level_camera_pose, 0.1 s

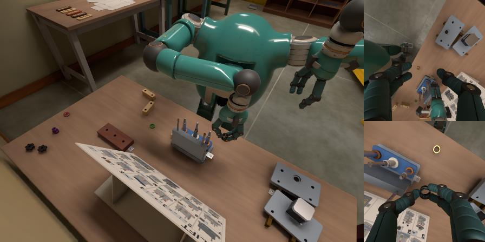R 188 518 389, 0 100 0, 100 0 -7, 14, tips 0 -17 145, 12 15 147, -12 15 146. L 390 349 423, 0 100 1, -14 1 -99, 50, tips 0 34 146, 12 -33 147, -12 -33 146. Base. Camera 682, 4 75 66, 100 -6 0
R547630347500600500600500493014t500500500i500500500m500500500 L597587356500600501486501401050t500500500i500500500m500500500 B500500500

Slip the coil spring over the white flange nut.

R537624354499600500600501496000t500508497i500494498m500494498 Lt500499500m500501500
